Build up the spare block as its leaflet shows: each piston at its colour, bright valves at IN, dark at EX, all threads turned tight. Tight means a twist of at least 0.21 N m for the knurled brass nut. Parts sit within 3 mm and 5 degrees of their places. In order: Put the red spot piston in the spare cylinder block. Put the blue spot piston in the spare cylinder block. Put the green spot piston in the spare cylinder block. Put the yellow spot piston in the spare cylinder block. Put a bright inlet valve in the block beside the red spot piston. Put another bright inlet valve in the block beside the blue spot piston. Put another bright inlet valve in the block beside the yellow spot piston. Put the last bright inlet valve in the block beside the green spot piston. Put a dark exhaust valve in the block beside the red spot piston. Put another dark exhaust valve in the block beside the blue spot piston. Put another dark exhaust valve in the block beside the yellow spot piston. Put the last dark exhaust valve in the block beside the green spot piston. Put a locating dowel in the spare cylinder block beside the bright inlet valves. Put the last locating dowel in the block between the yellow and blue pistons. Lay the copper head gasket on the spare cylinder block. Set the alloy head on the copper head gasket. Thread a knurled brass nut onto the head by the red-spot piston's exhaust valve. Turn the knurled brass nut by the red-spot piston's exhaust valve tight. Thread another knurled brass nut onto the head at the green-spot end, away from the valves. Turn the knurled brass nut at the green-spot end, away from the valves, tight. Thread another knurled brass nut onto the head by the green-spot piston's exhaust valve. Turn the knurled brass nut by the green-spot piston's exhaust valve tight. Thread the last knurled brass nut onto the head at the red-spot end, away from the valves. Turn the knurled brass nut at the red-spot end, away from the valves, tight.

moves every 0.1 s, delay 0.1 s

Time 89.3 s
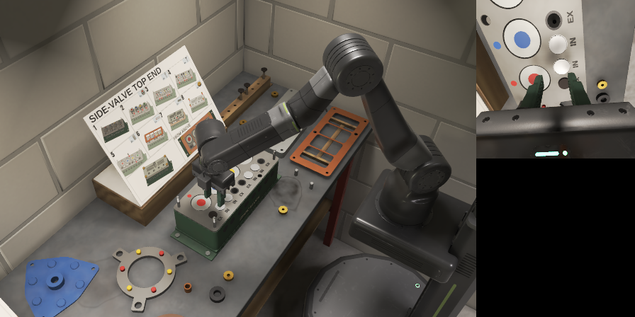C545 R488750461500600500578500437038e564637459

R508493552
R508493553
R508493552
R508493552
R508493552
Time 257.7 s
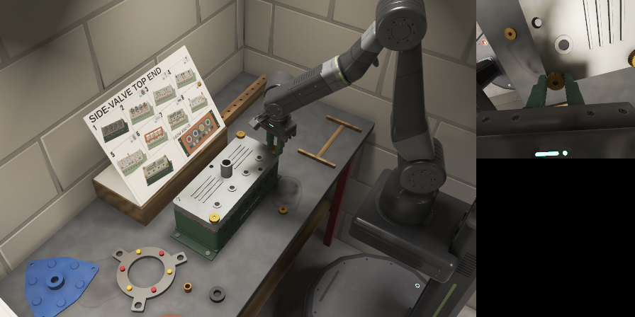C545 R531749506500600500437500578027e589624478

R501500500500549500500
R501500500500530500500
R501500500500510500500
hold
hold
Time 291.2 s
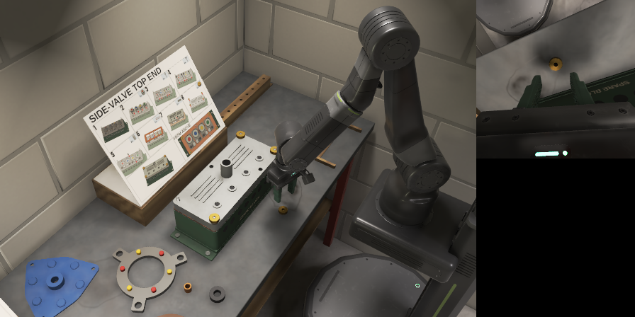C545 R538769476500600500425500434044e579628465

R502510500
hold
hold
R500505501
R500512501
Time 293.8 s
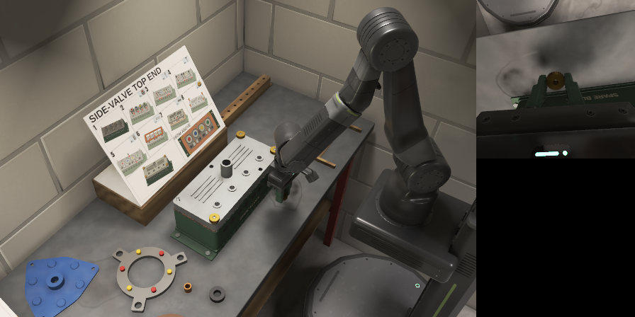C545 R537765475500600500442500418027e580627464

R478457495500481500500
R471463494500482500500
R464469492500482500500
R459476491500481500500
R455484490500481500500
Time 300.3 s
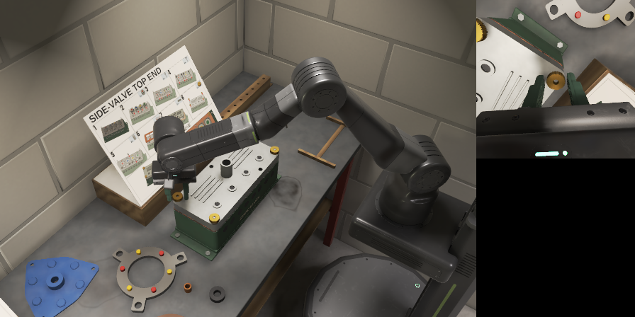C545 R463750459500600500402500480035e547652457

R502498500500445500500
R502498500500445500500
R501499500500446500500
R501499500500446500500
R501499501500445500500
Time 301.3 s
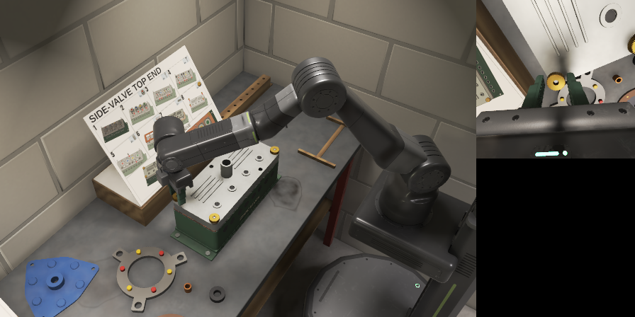C545 R463749459500600500566500425035e547652457

R501498500500445500500
R502499500500445500500
R502499501500445500500
R501499501500445500500
R501499500500445500500
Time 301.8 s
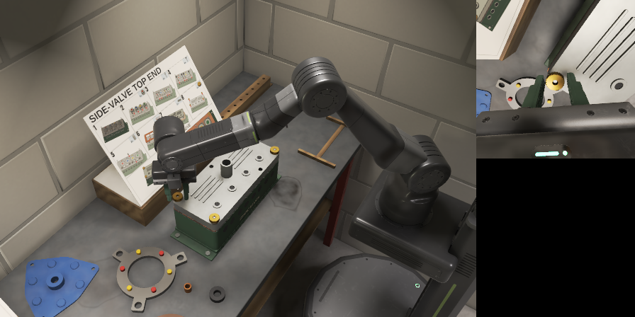C545 R463749459500600500598500520035e547652457

R501499500500446500500
R501499500500446500500
R502499500500445500500
R502499500499448500500
R501498501499468500500
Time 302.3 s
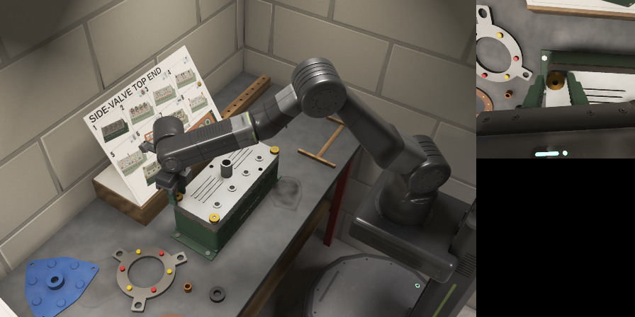C545 R463749459500600500532499595035e547652457

R501499501
hold
R502499500500500501500
hold
hold
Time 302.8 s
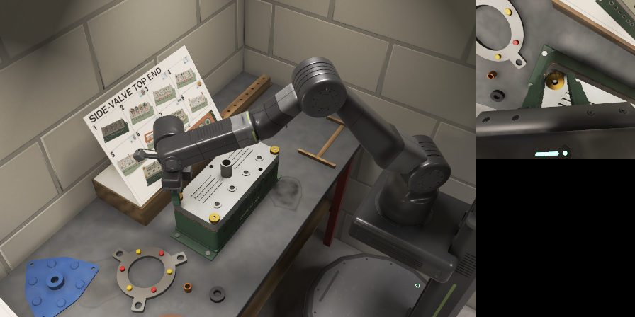C545 R463749459500600500504500600035e548652457

R501499500500500500465
hold
hold
hold
hold
hold
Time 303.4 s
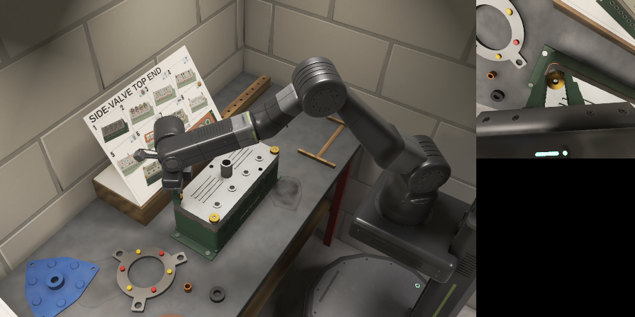C545 R463749458500600500504500600027e548652457

R501499501500504500500
R501499501500523500500
R501499501500544500500
R501499501500554500500
R501499501500555500500
R501499501500555500500
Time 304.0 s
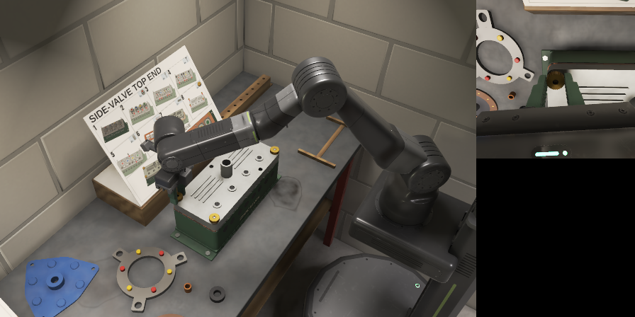C545 R463749458500600500556500583027e548652457

R501499501500555500500
R501499501500556500500
R501499501500556500500
R501499501500555500500
R501499501500555500500
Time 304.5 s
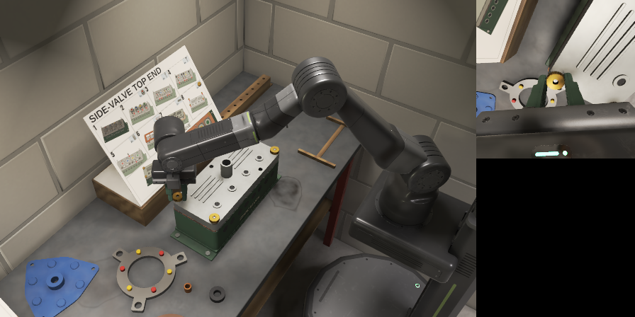C545 R463749458500600500600500493027e548652457

R502499501500555500500
R502499501500555500500
R502499501500556500500
R502499501500556500500
R502499501499555500500
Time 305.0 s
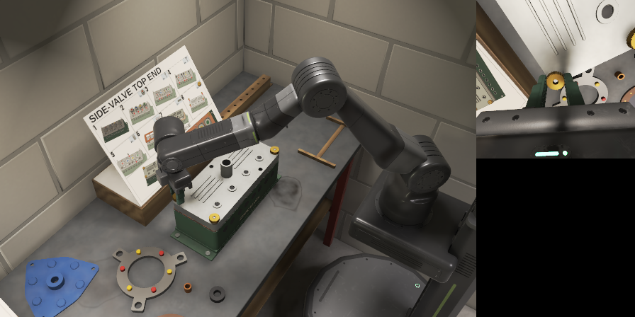C545 R463749458500600500544500410027e548652457

R502499501499555500500
R502499500500556500500
R502499500500556500500
R502499500499555500500
R502499500500555500500
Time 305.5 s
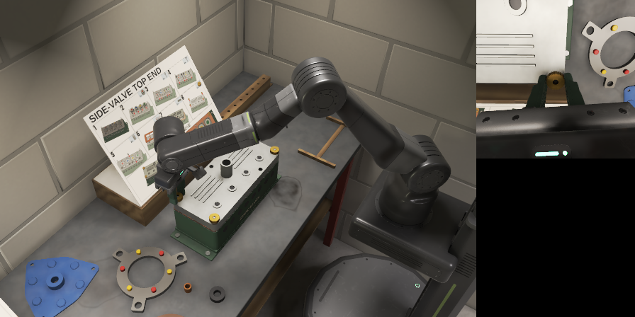C545 R463749459500600500444500417027e547652457

R502499500500555500500
R501499500499555500500
R501499500500555500500
R501499500500555500500
R501499499500555500500
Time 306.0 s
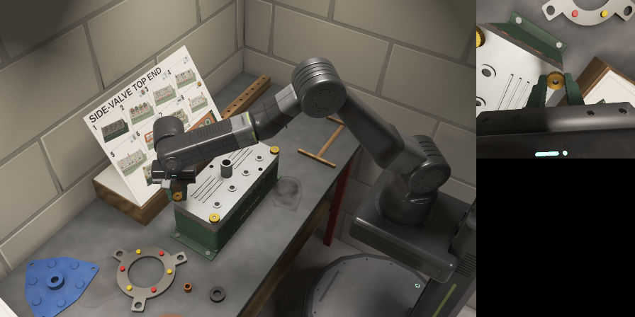C545 R463750459500600500400500507027e547652457

R501499499500555501500
R501499499500555501500
R501499499500551500500
R500499500500531500500
R500499500500511501500
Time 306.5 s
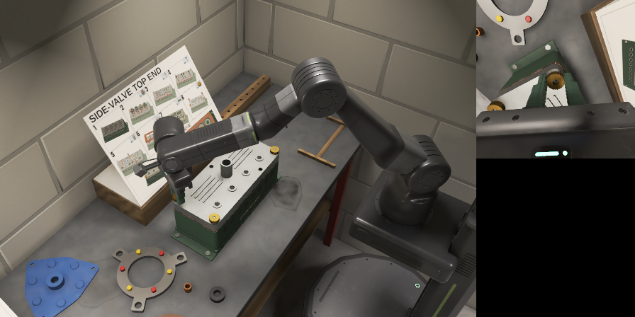C545 R463750459501600500454500589027e547652457

hold
hold
R500499500500499500510
R500499500500499500508
hold
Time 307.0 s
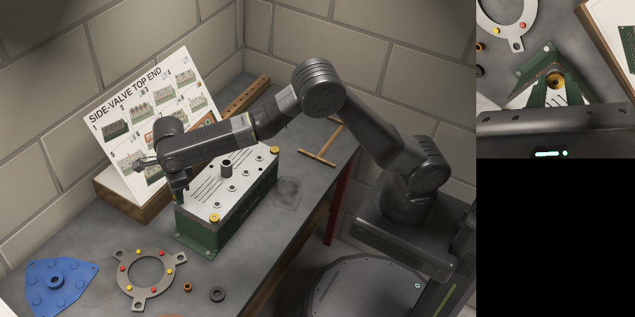C545 R463750459501600500463500593027e547652457

hold
hold
R502499500
R502499500500496501500
R502499500500477501500
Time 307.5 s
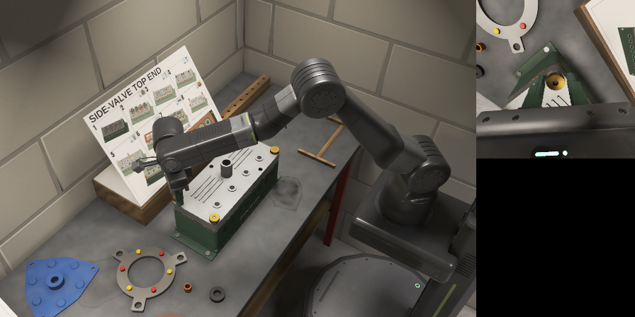C545 R463750458500600500462500593035e547652457

R501499500500456500500
R501498500500447500500
R501499500500445500500
R502499501500445500500
R501499501500445500500
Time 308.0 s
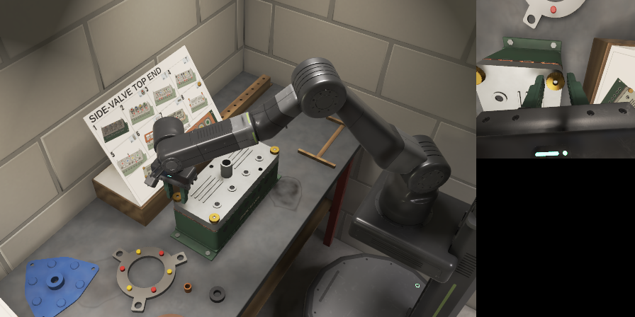C545 R463750458500600500405500532035e547652456

R501499500500445500500
R502499500500445500500
R502499500500445500500
R501498500500445500500
R501499500500445500500
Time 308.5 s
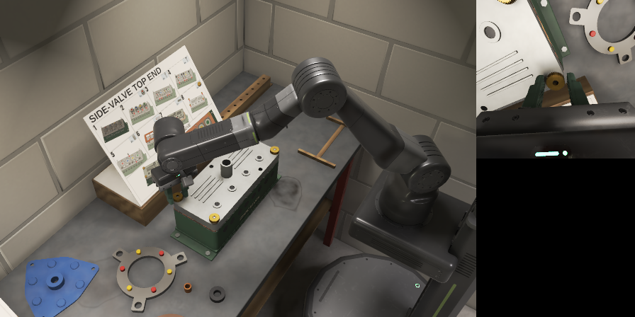C545 R463750458500600500425500434035e547652457

R501499500500445500500
R501499501500446500500
R501499501500446500500
R502499500500445500500
R502499500500445500500
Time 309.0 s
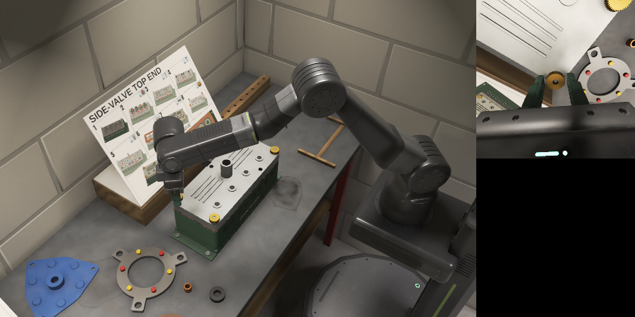C545 R463750458500600500520500402035e547652457

R501499500500445500500
R501499500500445500500
R502499500500445500500
R502499500500445500500
R501499501500445500500
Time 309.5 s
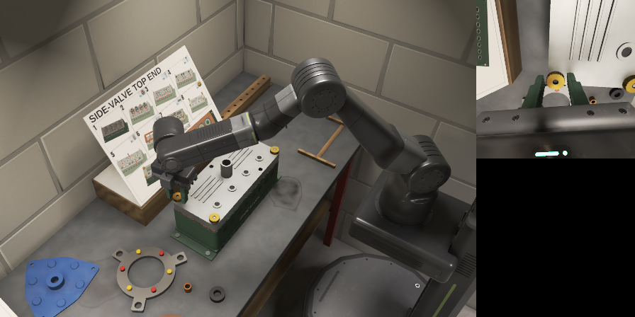C545 R463750458500600500595500468035e547652457

R501499501500445500500
R501499500500445501500
R502499500500445501500
R502498500500445500500
R501498500500446500500
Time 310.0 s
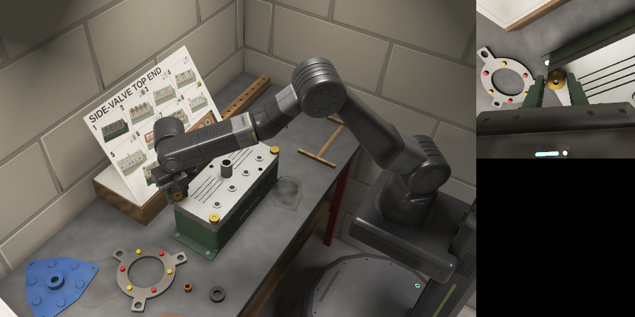C545 R463750458500600500575500566035e547652457

R501499500500446500500
R501499501500449500500
R501499501500468500500
R502499500500489500500
R502499500
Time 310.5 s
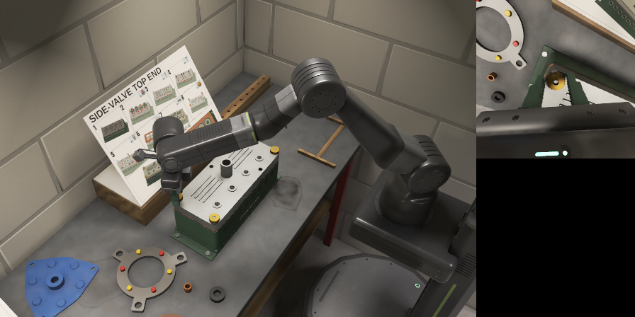C545 R463750458500600500504500600035e547652457

hold
R501499501500500500465
hold
R501499500
hold
R501499500500504501500
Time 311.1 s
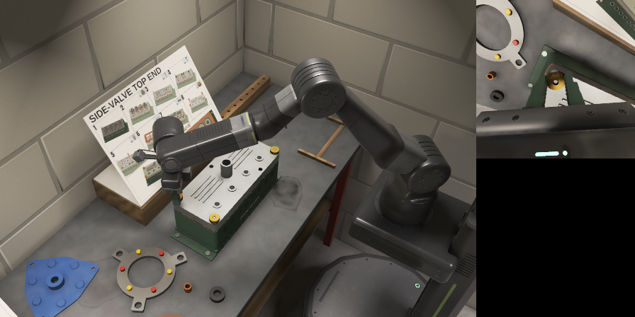C545 R463750458501600500504500600027e547652457

R501499500500524501500
R501500500500544500500
R501500500500553500500
R501500500500555500500
R501500500500555500500
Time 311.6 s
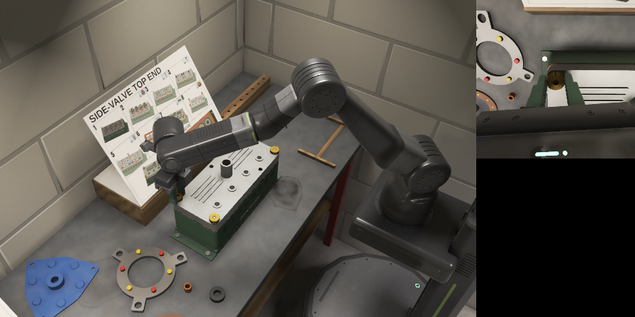C545 R463750459500600500556500583027e547652457

R501500500500555501500
R501500500500555501500
R501499499500555500500
R501499499500555500500
R501499499500554501500
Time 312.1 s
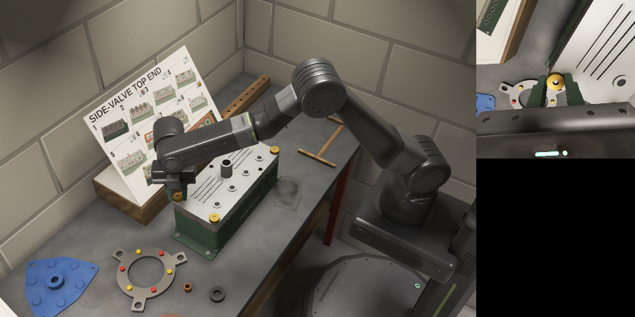C545 R463750459501600500600499493027e547652457

R501499499500554501500
R501499500500555501500
R501499500500555501500
R501499500500555500500
R500499500500555500500
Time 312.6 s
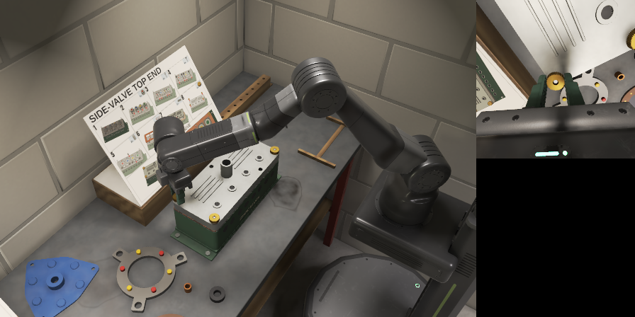C545 R463750459500600500544500410027e547652457

R500499500500555501500
R500499500500555501500
R500499500500555501500
R501499500500555500500
R501499500500555500500
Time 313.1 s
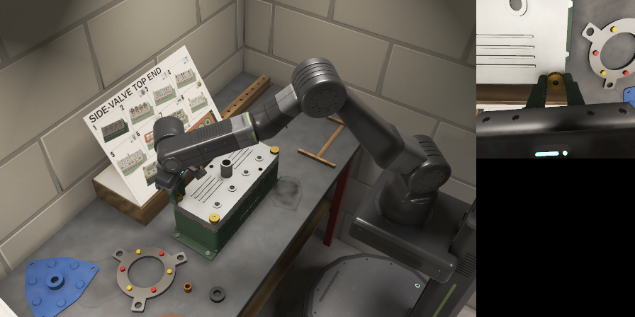C545 R463750458500600500444500417027e547652457

R501499500500555500500
R501499500500555500500
R501499500500555500500
R501500500500555500500
R501500500500555500500
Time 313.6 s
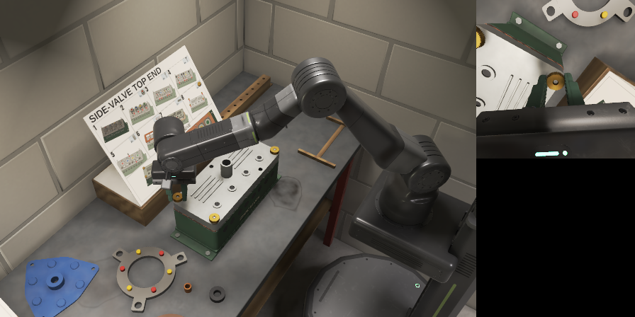C545 R463750458500600500400500507027e547652457

R501500500500555500500
R501500500500555500500
R501500500500551500500
R501499500500532500500
hold
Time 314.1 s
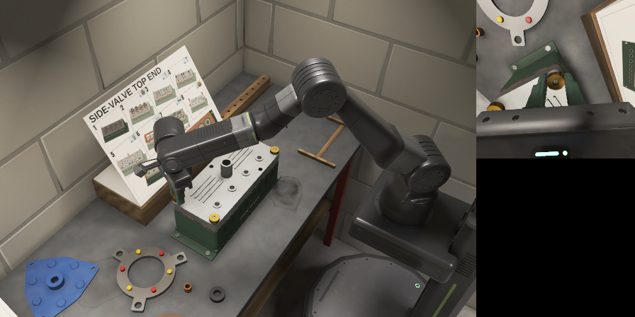C545 R463750458500600500454500589027e547652457

R501499500500502500500
hold
hold
R501499500500500500510
R501499500500500500508
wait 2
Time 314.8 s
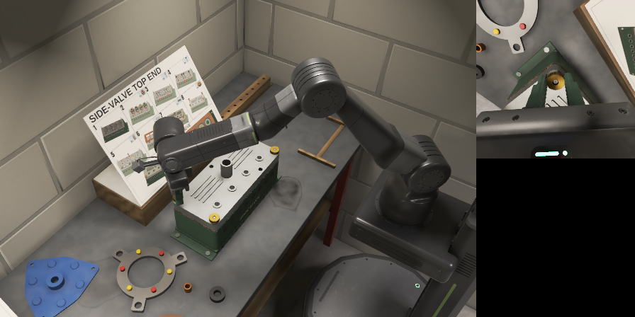C545 R463750458500600500463500593027e547652457

hold
hold
R502499501500496500500
R502499501500478500500
R502499500500459500500
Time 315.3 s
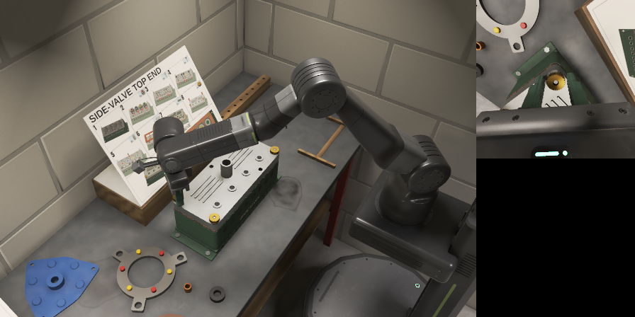C545 R463750458500600500457500590035e547652457

R501499500500450500500
R501499500500449500500
R501499500500449500500
R502499500500449500500
R502499500500449500500
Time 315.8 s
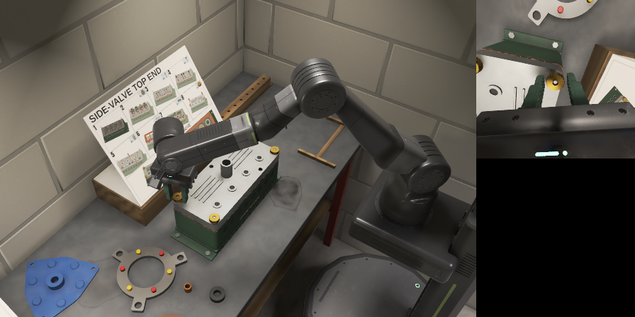C545 R463750458500600500402500518035e547652456

R501499501500449500500
R501499501500449500500
R501499500500449500500
R501499500500448500500
R501499500500448500500
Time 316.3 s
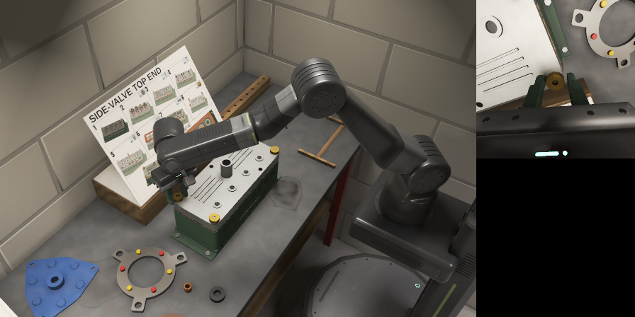C545 R463750458500600500430500429035e547652456

R502499500500449500500
R502499500500449500500
R501499500500449500500
R501499501500449500500
R501499501500449500500
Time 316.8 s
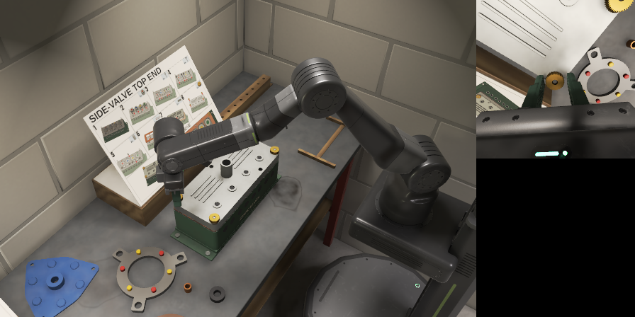C545 R463750458500600500520500402035e547652456

R502499500500449500500
R502499500500449500500
R501499500500449500500
R501499500500449500500
R501499500500449500500
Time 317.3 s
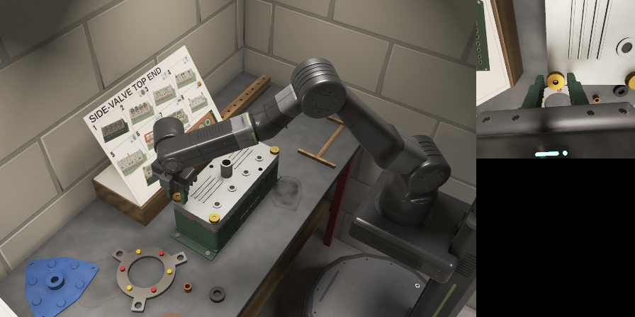C545 R463750458500600500592500461035e547652457

R502498501500448500500
R502499501500448500500
R501499500500449500500
R501499500500449500500
R501499500500449500500
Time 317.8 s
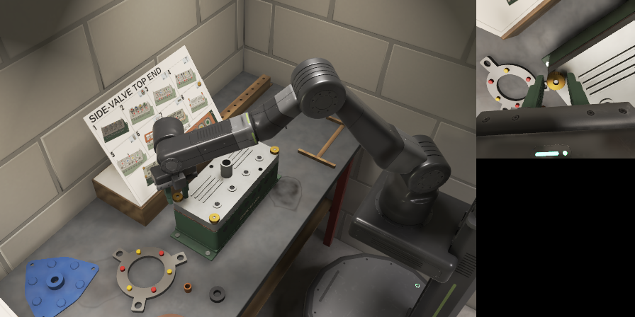C545 R463750458500600500583500555035e547653457

R502499500500449500500
R502499500500449500500
R501499501499452500500
R501499501499470500500
hold
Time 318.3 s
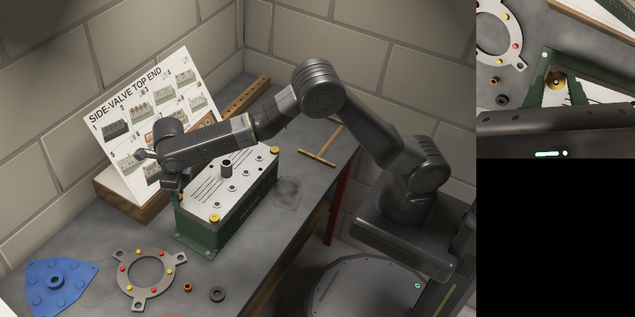C545 R463750458501600500507500600035e547653457

R501499500500499501500
hold
hold
R502498500500500500465
hold
hold
